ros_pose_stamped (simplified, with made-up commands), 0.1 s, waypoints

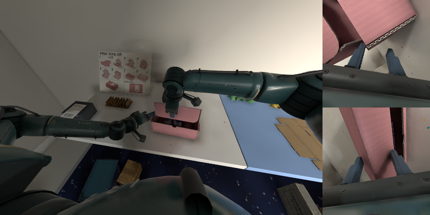R 488 45 148, 40 -1 -92, -92 2 -40, 60. L 497 164 69, 85 -40 -35, 3 69 -72, 46. Base. Head 13 42. Camera 109 18 495, 72 17 -67, 23 -97 0
right_pose: {position: {x: 0.4880, y: 0.0451, z: 0.1484}, orientation: {x: -0.686, y: 0.699, z: -0.144, w: 0.142}}
right_gripper: {position: 0.0602}
left_pose: {position: {x: 0.4970, y: 0.1640, z: 0.0693}, orientation: {x: -0.180, y: 0.801, z: -0.352, w: 0.451}}
left_gripper: {position: 0.0462}
base: {forward: 0.0000, left: 0.0000, turn_left: 0.000}
head: {pan: 0.228, tilt: 0.734}

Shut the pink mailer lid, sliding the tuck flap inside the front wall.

right_pose: {position: {x: 0.4902, y: 0.0449, z: 0.1384}, orientation: {x: -0.686, y: 0.700, z: -0.143, w: 0.139}}
right_gripper: {position: 0.0598}
left_pose: {position: {x: 0.4970, y: 0.1668, z: 0.0630}, orientation: {x: -0.179, y: 0.805, z: -0.339, w: 0.452}}
left_gripper: {position: 0.0447}
base: {forward: 0.0002, left: 0.0006, turn_left: 0.001}
head: {pan: 0.231, tilt: 0.732}
